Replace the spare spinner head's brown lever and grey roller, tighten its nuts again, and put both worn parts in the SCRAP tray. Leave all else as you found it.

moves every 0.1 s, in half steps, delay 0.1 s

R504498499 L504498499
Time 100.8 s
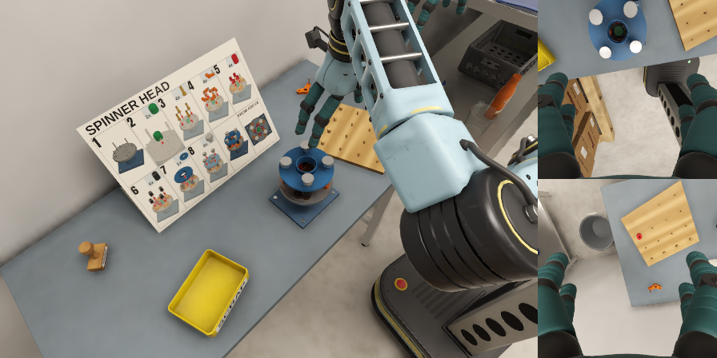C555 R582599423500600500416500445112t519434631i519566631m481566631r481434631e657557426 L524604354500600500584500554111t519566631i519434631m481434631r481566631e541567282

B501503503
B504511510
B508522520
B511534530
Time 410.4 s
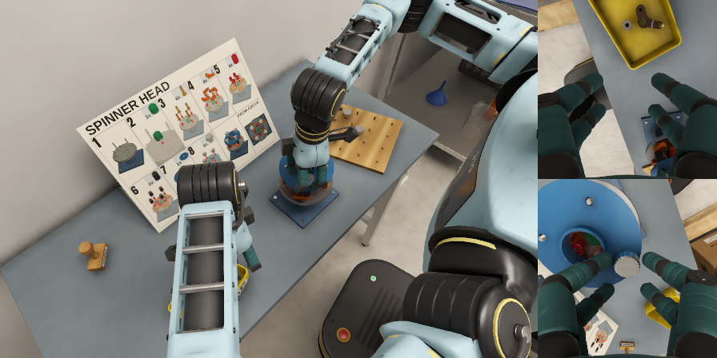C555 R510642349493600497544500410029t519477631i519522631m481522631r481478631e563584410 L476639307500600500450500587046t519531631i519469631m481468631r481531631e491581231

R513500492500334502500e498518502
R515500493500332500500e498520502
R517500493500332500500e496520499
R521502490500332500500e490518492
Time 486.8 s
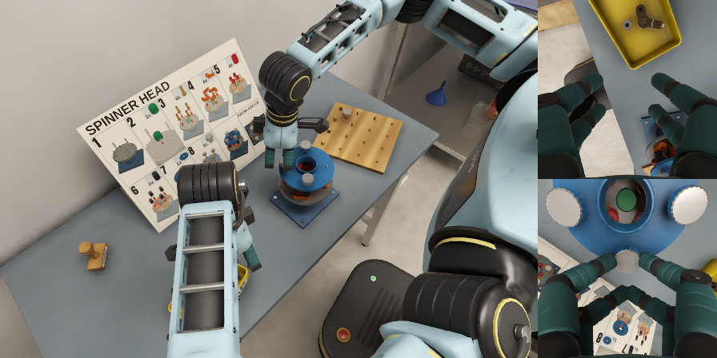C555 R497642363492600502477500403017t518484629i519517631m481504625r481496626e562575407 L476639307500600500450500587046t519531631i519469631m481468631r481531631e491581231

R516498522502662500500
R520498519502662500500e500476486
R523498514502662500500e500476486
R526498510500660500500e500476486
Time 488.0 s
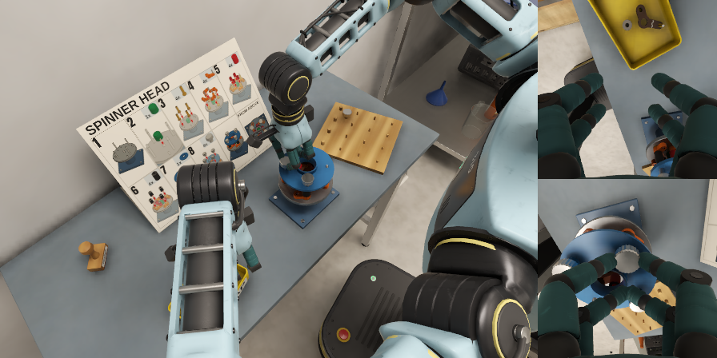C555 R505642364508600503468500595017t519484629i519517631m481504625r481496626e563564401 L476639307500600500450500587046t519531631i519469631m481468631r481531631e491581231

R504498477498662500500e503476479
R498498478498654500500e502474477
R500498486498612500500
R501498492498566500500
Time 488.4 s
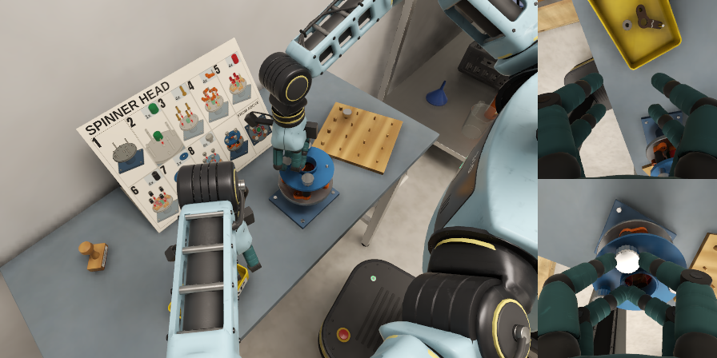C555 R505643360507600496546500589017t518484629i519517631m481504625r481496626e564560397 L476639307500600500450500587046t519531631i519469631m481468631r481531631e491581231

hold
hold
hold
hold
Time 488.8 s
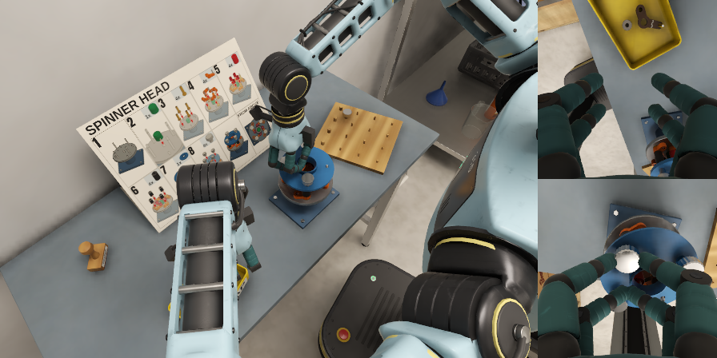C555 R505642360507600495557500582017t518484629i519517631m481504625r481496626e564559397 L476639307500600500450500587046t519531631i519469631m481468631r481531631e491581231

R504498501500498500500t500530483i500456466m500469475r500531474
R504498501500490500500t500511496i500482492m500488493r500512493
R501496508500448500500t500499500i500501500m500501500r500499500
R498494514500400500500t500497500i500503500m500503500r500497500
R497494519500360502500t500497500i500503500m500503500r500497500e491530516
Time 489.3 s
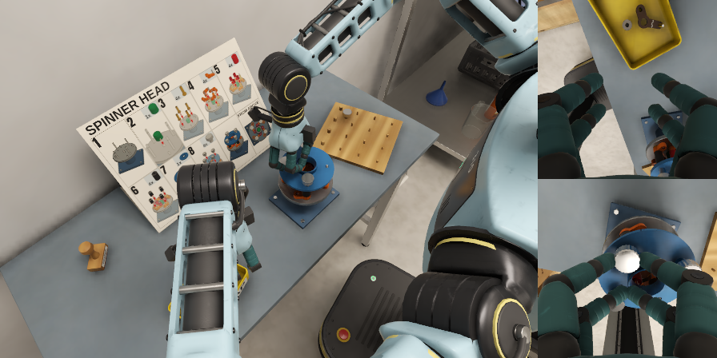C555 R505642360508600497539500592022t519481630i519519631m481507626r481493627e563561398 L476639307500600500450500587046t519531631i519469631m481468631r481531631e491581231

R493496519500342500500e490530512
R495498517500336500500t500499500e492526512
R494498513500334500500i500502500m500508502r500492502e494526511
R494498511500334500500t500499501m500511504r500489504e496526515
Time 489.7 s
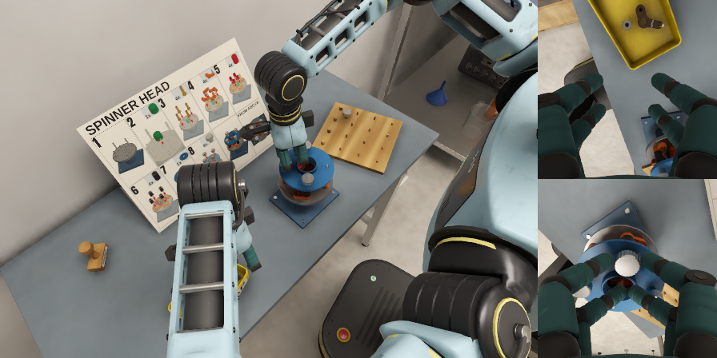C555 R503642363508600503456500590025t519480630i519521631m481509626r481491627e562565400 L476639307500600500450500587046t519531631i519469631m481468631r481531631e491581231

R492498512500332500500m500511504r500489504e496524515
R491498508500332500500t500498501m500508503r500492503e499524516
R489498506500332500500m500505502r500495502e501520516
R490500502500334500500m500504501e501522516
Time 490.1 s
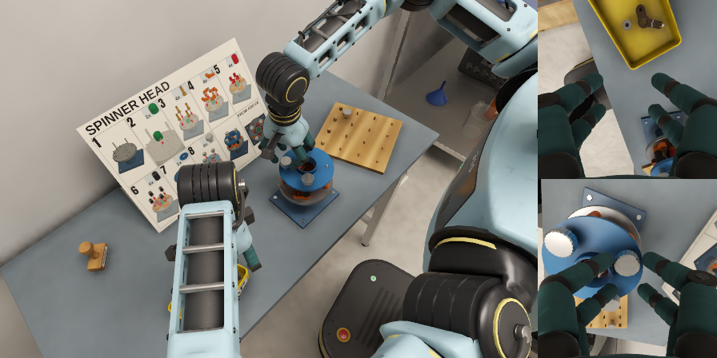C555 R502642365502600508402500522028t519478631i519522631m481520630r481480631e562568403 L476639307500600500450500587046t519531631i519469631m481468631r481531631e491581231

R489500498500334500500r500498500e501522516
R491500495500334500500e503524520
R491500493500334500500r500499500e503526520
R494500491500332500500e503526520
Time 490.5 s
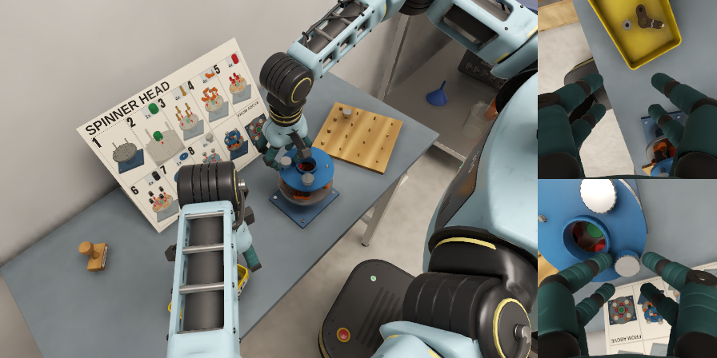C555 R500642364495600507422501438028t519478631i519522631m481522631r481478631e563572405 L476639307500600500450500587046t519531631i519469631m481468631r481531631e491581231

R496498489500332500500e503528518
R498498486500332502500e503528518
R502498486500334502500e503528516
R504498487500334502500e500530514
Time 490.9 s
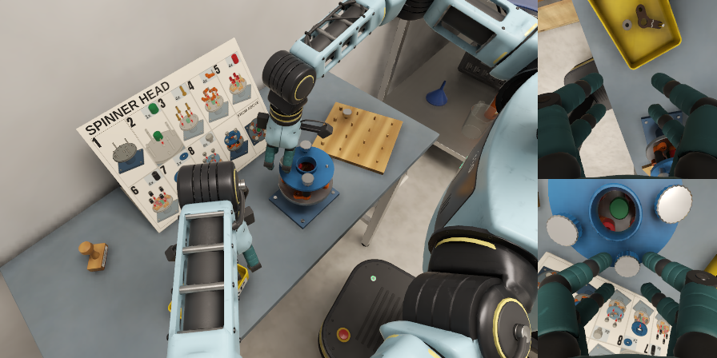C555 R498642362492600500500500400028t519478631i519522631m481522631r481478631e563576408 L476639307500600500450500587046t519531631i519469631m481468631r481531631e491581231

R508500488500334500500e500528510
R510500490500332500500e497532509
R512500490500332500500e497528505
R516502489500332500500e494526501
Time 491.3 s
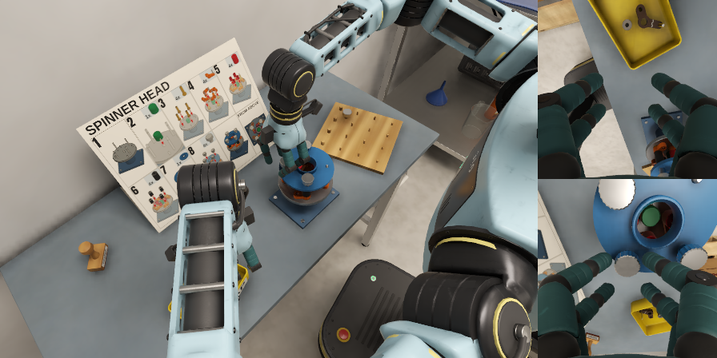C555 R499642360495600494578500437028t519478631i519522631m481522631r481478631e563580410 L476639307500600500450500587046t519531631i519469631m481468631r481531631e491581231

R518502487500334502500e491526497
R522504488500334502500e491522495
R523502492500342500500e493518495
R518502497500382500500
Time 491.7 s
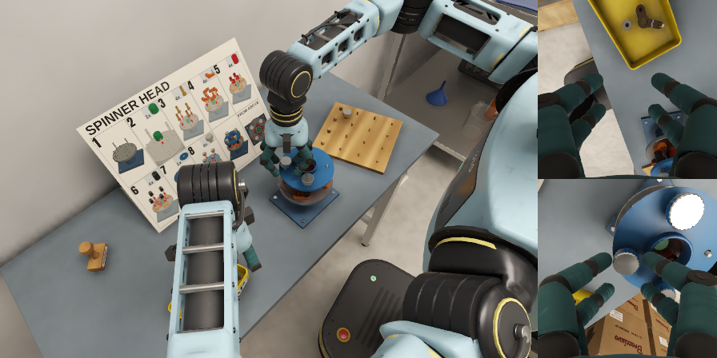C555 R502642358501600492598500521028t519478631i519522631m481522631r481478631e562584410 L476639307500600500450500587046t519531631i519469631m481468631r481531631e491581231

R512500500500430500500
hold
hold
hold
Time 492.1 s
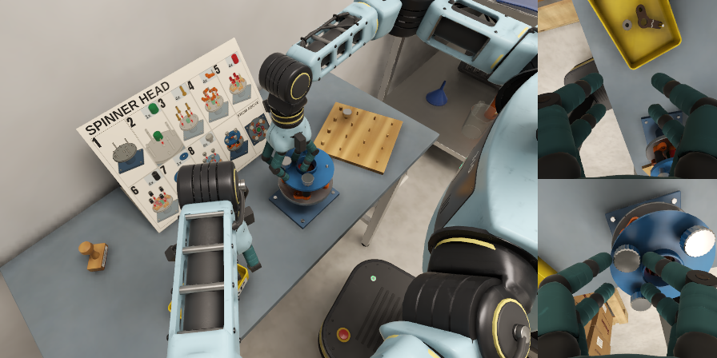C555 R503642358504600493587500549028t519478631i519522631m481522631r481478631e562585409 L476639307500600500450500587046t519531631i519469631m481468631r481531631e491581231

hold
Rt500506500i500494500m500495500r500506500
R502498500500502500500t500506499i500494499m500494499r500506499
R502498500500504500500t500519493i500472488m500472488r500529488
Rt500499500i500501500m500496500r500505500
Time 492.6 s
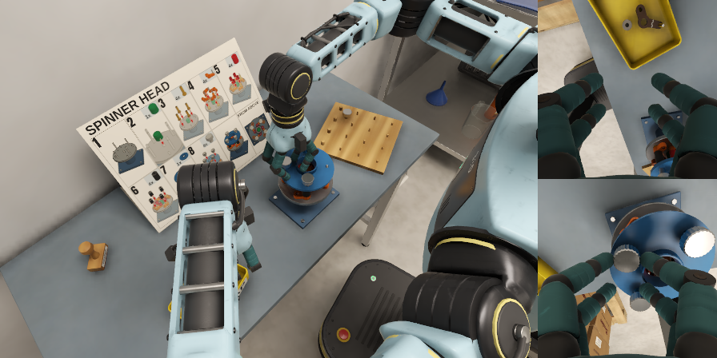C555 R503642358504600493587500549022t519481631i519519631m481518630r481482631e562585409 L476639307500600500450500587046t519531631i519469631m481468631r481531631e491581231

R502498502500504500500m500499502r500501502
R502498502500504500500i500502501m500504505r500495505
R502498502500504500500t500515494i500478491m500484493r500516492
R502500500500512500500t500532483i500455470m500461470r500540469
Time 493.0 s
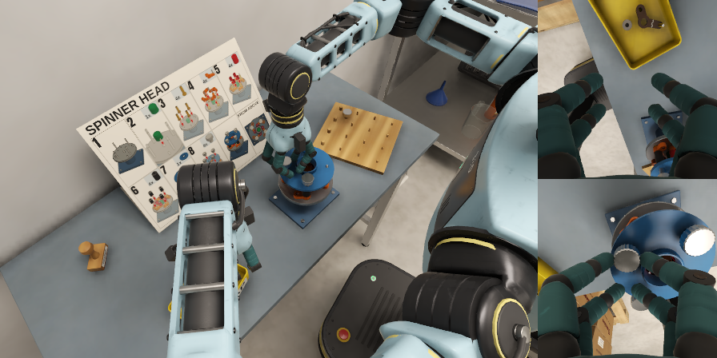C555 R503642358504600493588500547024t519480631i519520631m481512631r481489631e562585409 L476639307500600500450500587046t519531631i519469631m481468631r481531631e491581231

R495500497500552500500t500542469i500447445m500453445r500547444
R489500496500598500500i500448445m500457449r500543448e500492498
R483498497500634500500i500448445m500458450r500542449e499486496
R480498501498652500500e502482498
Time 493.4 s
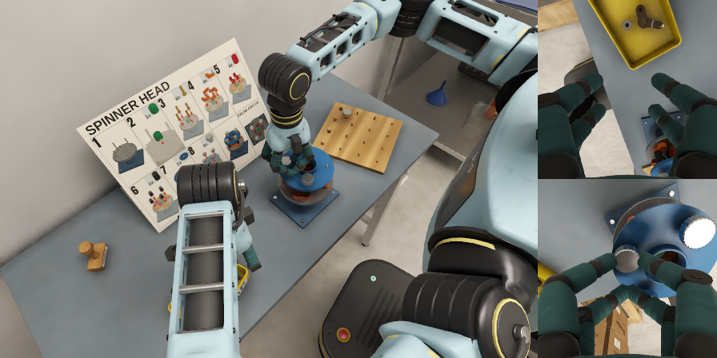C555 R502642358502600492598500519017t518484629i519516630m481505627r481496627e562584409 L476639307500600500450500587046t519531631i519469631m481468631r481531631e491581231

R481498505498660502500e501478496
R482498511500662502500e501480496
R484498515500662502500e501478494
R487498518500662500500e501476492
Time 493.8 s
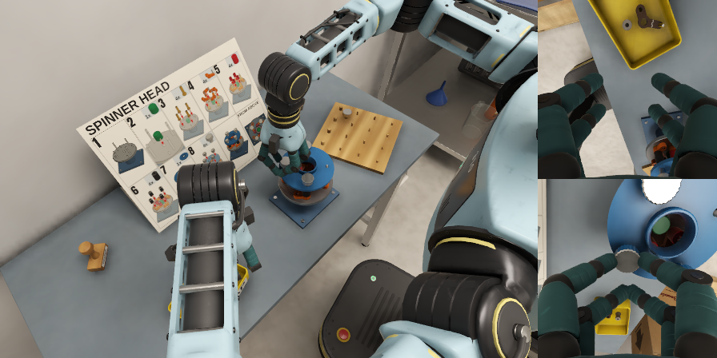C555 R498642359495600493580500439017t518484629i519516630m481505627r481496627e562580408 L476639307500600500450500587046t519531631i519469631m481468631r481531631e491581231

R492498522500662502500e501474492
R496498525500662500500e500474490
R502498524500662502500e500474490
R506498525500662500500e500474488
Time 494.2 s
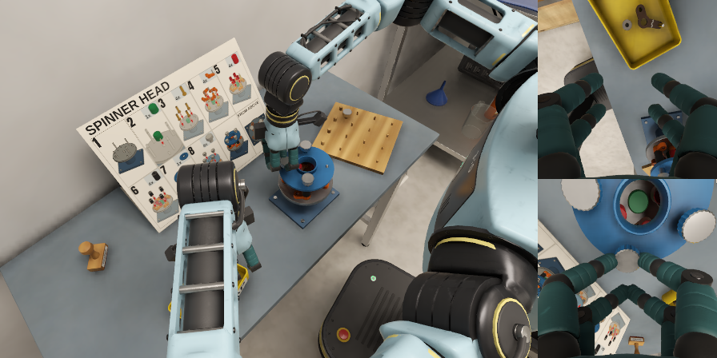C555 R497642362492600499505500400016t518484629i519517630m481505627r481496627e562576407 L476639307500600500450500587046t519531631i519469631m481468631r481531631e491581231

R512498524502664500500e500476488
R516498522502664500500e500476486
R521498517502664500500e500476486
R523498514500662500500e500476486
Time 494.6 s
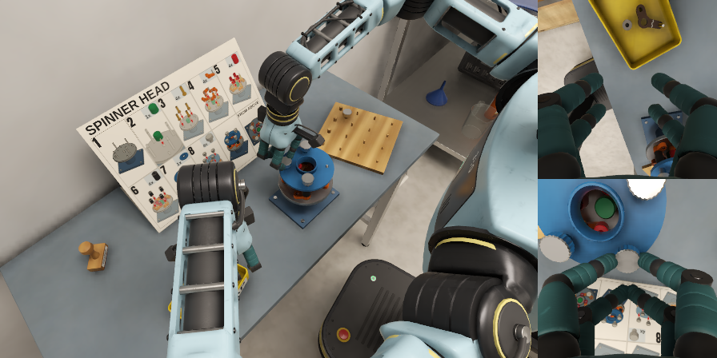C555 R498643365495600506427500432016t518484629i519516630m481505627r481496627e563572406 L476639307500600500450500587046t519531631i519469631m481468631r481531631e491581231

R526498508500662500500e500478486
R527500503500662500500e500478486
R526498498500662500500e500480486
R525498494500662498500e500480486
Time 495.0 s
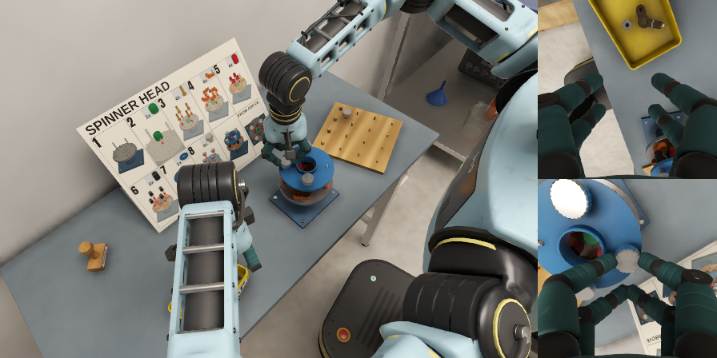C555 R502643367501600508401500512016t518484629i519516630m481505627r481496627e563569404 L476639307500600500450500587046t519531631i519469631m481468631r481531631e491581231

R522498488500662498500e499480484
R520498484500662498500e499480484
R517500481500662500500e499480484
R513500480500656500500e501480484
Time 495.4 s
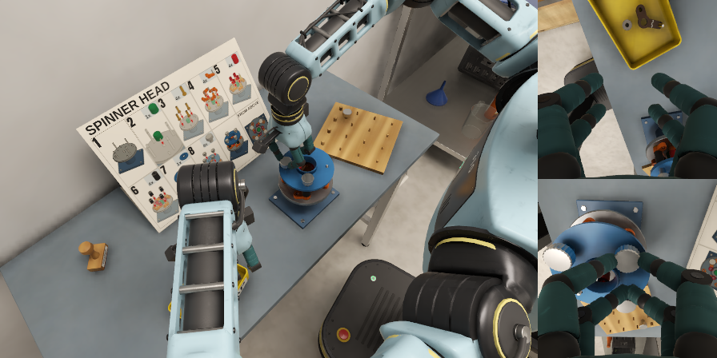C555 R505643365507600505445500583016t518484629i519516630m481505627r481496627e563565401 L476639307500600500450500587046t519531631i519469631m481468631r481531631e491581231

R507498484500616500500
Rt500539472i500448444
hold
hold
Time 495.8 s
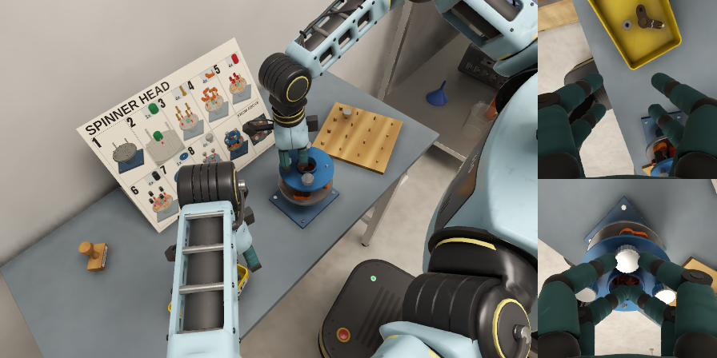C555 R506643362509600500501499600016t518484629i519516630m481505627r481496627e563563400 L476639307500600500450500587046t519531631i519469631m481468631r481531631e491581231

hold
hold
R503498495498534500500
R503498491498562500500
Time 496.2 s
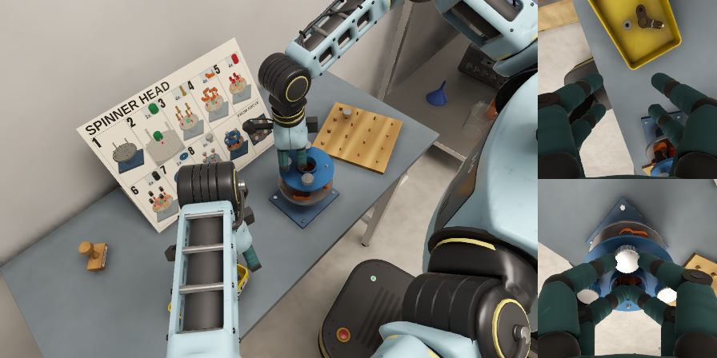C555 R506643362509600500505500600016t518484629i519516630m481505627r481496627e563563400 L476639307500600500450500587046t519531631i519469631m481468631r481531631e491581231

R503498491498562500500
hold
R504498497500518500500
hold
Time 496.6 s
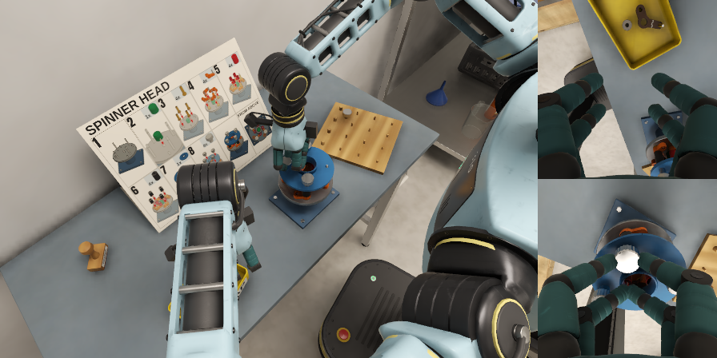C555 R505643361508600497531500595016t518484629i519516630m481505627r481496627e563562399 L476639307500600500450500587046t519531631i519469631m481468631r481531631e491581231

hold
hold
R502498498498532500500e501490492
R501498494498560500500
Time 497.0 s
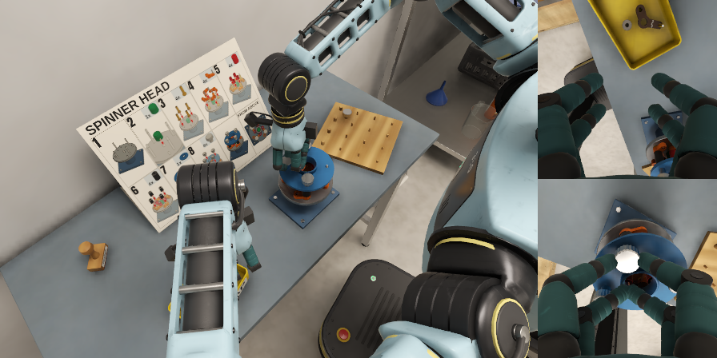C555 R505643361508600497534500594016t518484629i519516630m481505627r481496627e563562399 L476639307500600500450500587046t519531631i519469631m481468631r481531631e491581231

R499498492500562500500
hold
hold
R504498499
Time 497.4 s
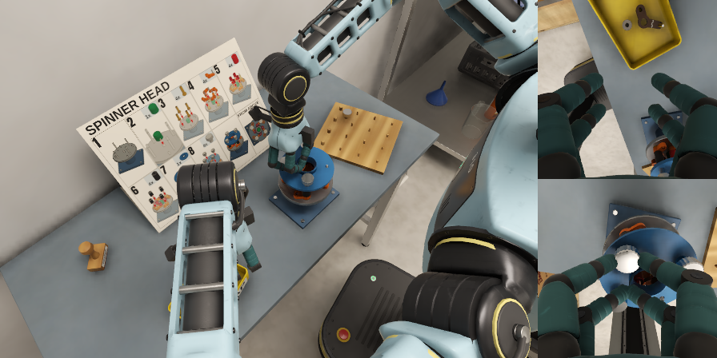C555 R505643360508600495557499582016t517484629i519516630m481505627r481496627e563560397 L476639307500600500450500587046t519531631i519469631m481468631r481531631e491581231

hold
R504498501498502502500
hold
hold
hold
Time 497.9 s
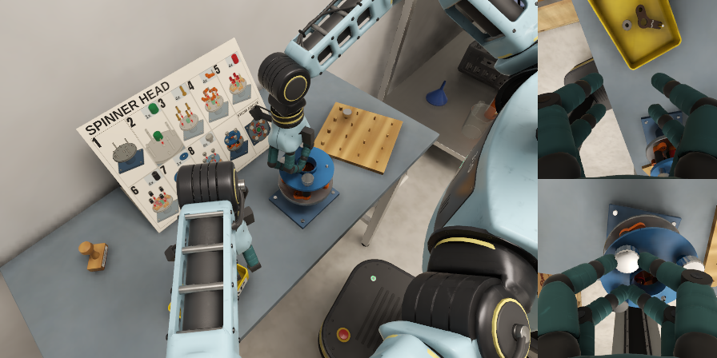C555 R505643360507600495558500582016t517484629i519516630m481505627r481496627e564560397 L476639307500600500450500587046t519531631i519469631m481468631r481531631e491581231

Rt501532481i499454461m500463465r500537464
Rt500512495i500480491m500485491r500515491
Rt500499500i500501500m500501500r500499500
R504498499t500497500i500503500m500503500r500497500
R504492499t500496500i500505500m500505500r500495500
R505486503500498500500t501493501i500507501m500513502r500487502
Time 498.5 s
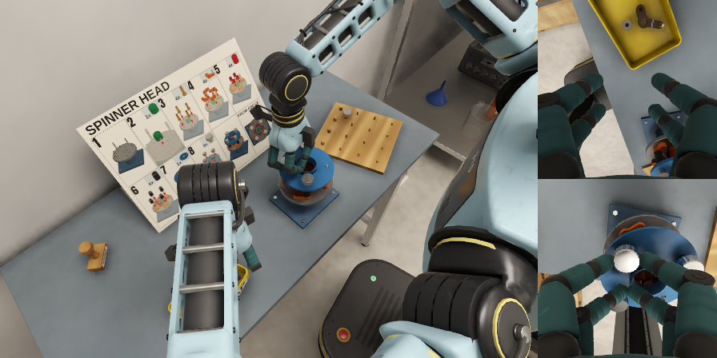C555 R505642359507600495558500581023t517480630i519520630m481508628r481493628e564560397 L476639307500600500450500587046t519531631i519469631m481468631r481531631e491581231

R513472516500488500500t501493501m500514502r500486502
R527462536500474500500t501498501i500503500m500512502r500487502
R549460571500448500500i500501500m500508502r500492502
R571468603500424500500r500495501e574492578
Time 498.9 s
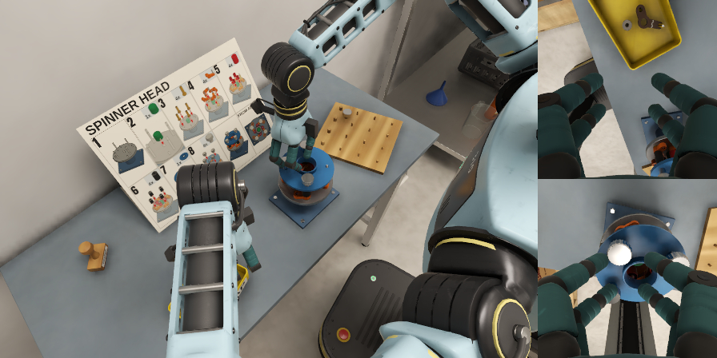C555 R508638364507600496549500587033t518475631i519524631m481521630r481479630e568558401 L476639307500600500450500587046t519531631i519469631m481468631r481531631e491581231

R588484631500404500500r500497501e591502594
R597502648500392500500e604514598
R597524652502386498500e606530595
R595544652502384498500e606542587
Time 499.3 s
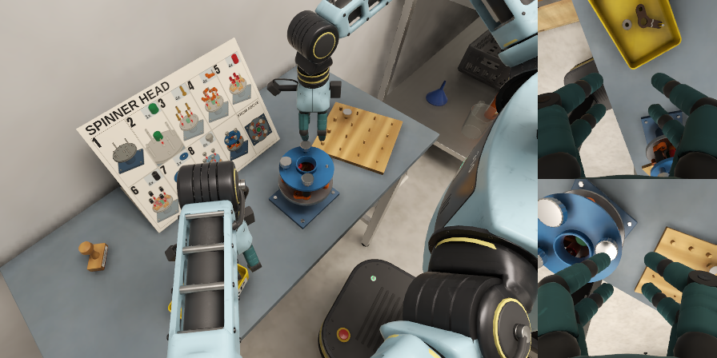C555 R521637385508600500498501600032t518476631i519524631m481523631r481476631e584559416 L476639307500600501450500587046t519531631i519469631m481468631r481531631e491581231

R591560649502382498500
R586572645502382498500e606574575
R583578642502382500500e607596569
R581580640502384500500e611598556
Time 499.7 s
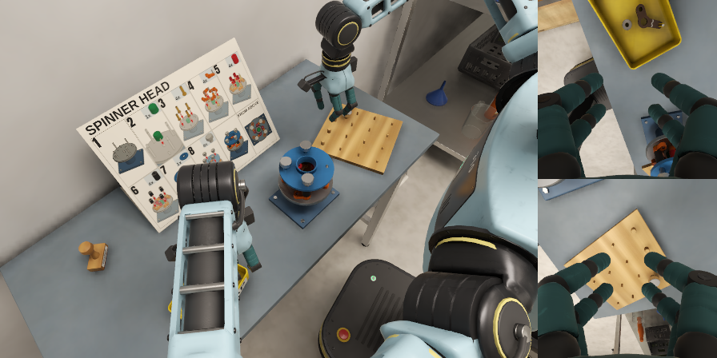C555 R533645405507600504446501584032t518476631i519524631m481523631r481476631e596565426 L476639307500600501450499587046t519531631i519469631m481468631r481531631e491581231

R576578635502386500500e611596542
R572574625504392499500e602580525
R560562601504412499500
R546546575504434499500
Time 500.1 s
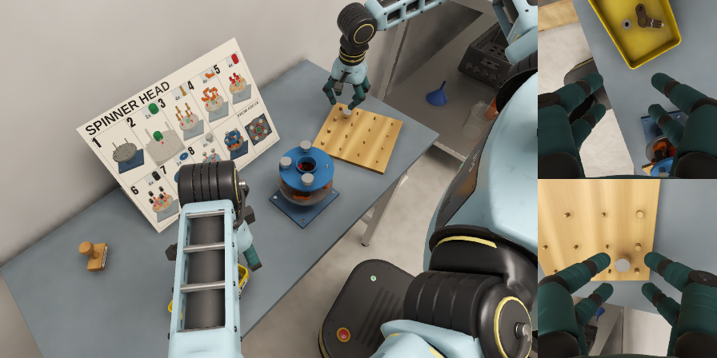C555 R545658427502600507406500533032t518476631i519524631m481523631r481476631e617583434 L477639307500600500450500587046t519531631i519469631m481468631r481531631e491581231

R528528546502460498500
hold
R506506509502492500500
hold
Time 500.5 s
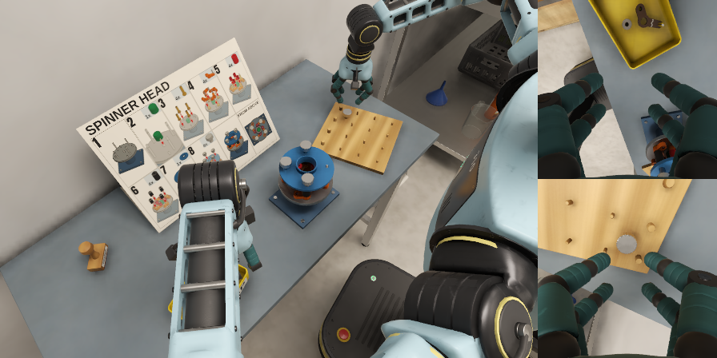C555 R548661433502600508401500517032t518476631i519524631m481523631r481476631e621585434 L476639307500600500450500587046t519531631i519469631m481468631r481531631e491581231

R502500500
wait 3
R502498498
R501498496
hold
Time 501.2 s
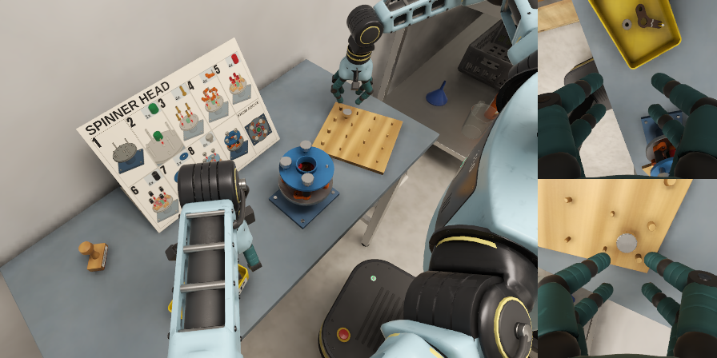C555 R549661433501600509401500516032t518476631i519524631m481523631r481476631e621585434 L476639307500600500450500587046t519531631i519469631m481468631r481531631e491581231

hold
hold
R502504500
R502510500
R502524502
